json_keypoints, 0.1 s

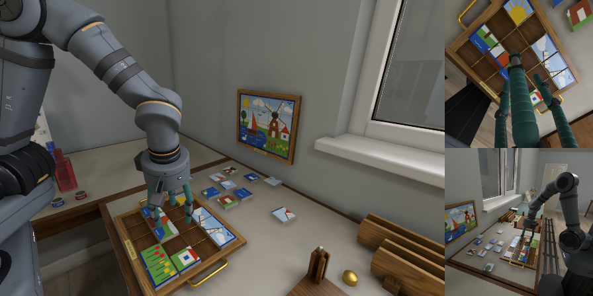R 429 10 67, 12 22 -97, 99 -2 12, 70. Base. Camera 218 -410 431, 63 68 -37, 73 -68 -1
{"arm": {"points": [414.1, -16.3, 182.7, 384.1, 11.0, 61.1, 473.6, 9.5, 72.2]}, "base": [0.0, 0.0, 0.000]}

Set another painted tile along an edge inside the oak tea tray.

{"arm": {"points": [471.8, 13.8, 182.9, 452.2, 49.7, 61.4, 535.6, 17.0, 71.8]}, "base": [0.0, 0.1, 0.000]}
